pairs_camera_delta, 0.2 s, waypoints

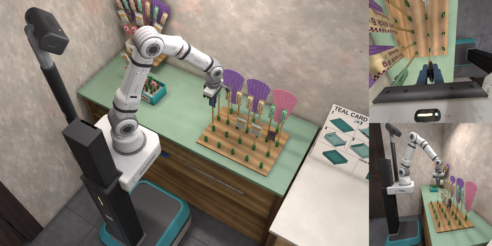R 142 -104 1757, 6 62 78, -55 67 -50, 14. Base. Camera 1566, -5 -62 -78

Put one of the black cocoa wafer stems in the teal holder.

position x=-61 y=-49 z=+18 rotation rx=+0.0 ry=-0.1 rz=+0.0 grip=-5 | base forward=+0 left=+0 turn_left=+0.0
